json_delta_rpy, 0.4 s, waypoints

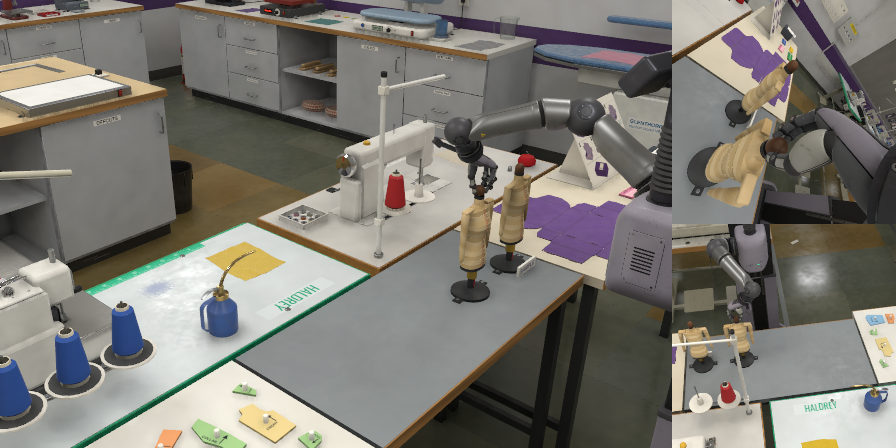R 535 -121 1075, 0 0 -100, -34 -94 0, 18, tips 12 24 104, 20 53 106, 5 55 105, -8 35 48. Base. Camera -314 1421 1795, 59 -68 -43, -75 -66 0

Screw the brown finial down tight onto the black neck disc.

{"arm": {"position": {"x": -0.8, "y": 0.9, "z": 0.5}, "rotation": {"roll": 0.0, "pitch": 0.1, "yaw": 12.3}, "grip": 0.33, "thumb": {"thumb_x": -0.5, "thumb_y": -5.5, "thumb_z": 0.2}, "index": {"index_x": 0.3, "index_y": 4.2, "index_z": 0.2}, "middle": {"middle_x": -0.1, "middle_y": 4.4, "middle_z": 0.4}, "ring": {"ring_x": 0.0, "ring_y": -0.9, "ring_z": 1.4}}}
